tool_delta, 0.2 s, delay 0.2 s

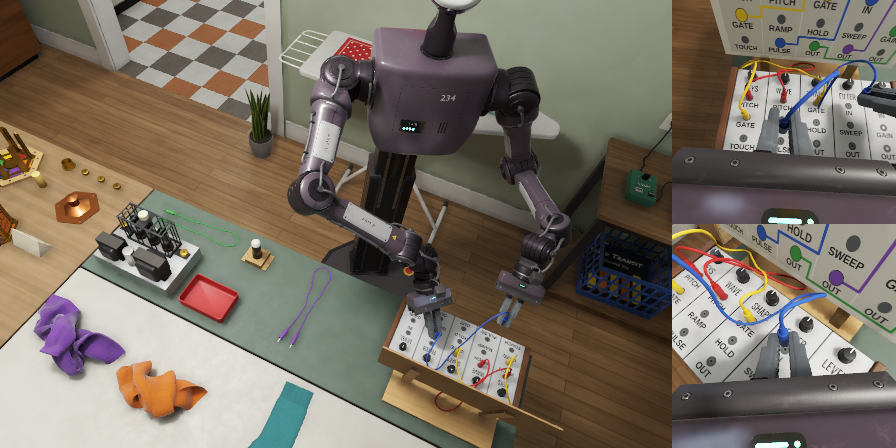R 346 1153 501, 24 70 -67, -94 0 -34, 10. L 513 1080 506, -31 70 -65, -90 0 43, 10. Base. Camera 1277, 5 80 59, 100 -7 0

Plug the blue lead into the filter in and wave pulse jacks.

R494500507500500500490 L500500500500500500490 B500500500
